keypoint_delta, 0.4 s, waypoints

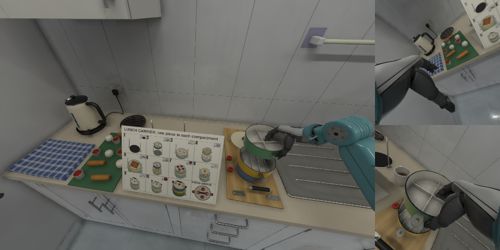R 348 417 351, -20 98 0, 0 0 100, 69, tips 15 4 125, 24 88 125, 6 88 125. L -518 384 94, 0 100 0, 16 0 -99, 96, tips 15 12 123, 21 -106 124, 4 -106 125. Base. Head -9 40. Camera 625, 0 65 76, 100 0 0

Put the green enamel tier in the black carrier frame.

R511492539523499504478499468t503535495i499482499m500483497 L500500500
